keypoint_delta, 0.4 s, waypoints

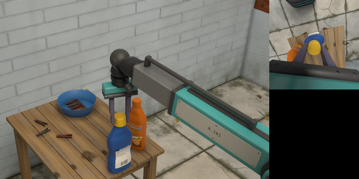R -34 915 1276, 1 100 1, -96 1 -28, 48. Camera 1887, 1 52 85, 100 -3 0

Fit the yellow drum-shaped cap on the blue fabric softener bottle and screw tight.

R499502500521501459476500540
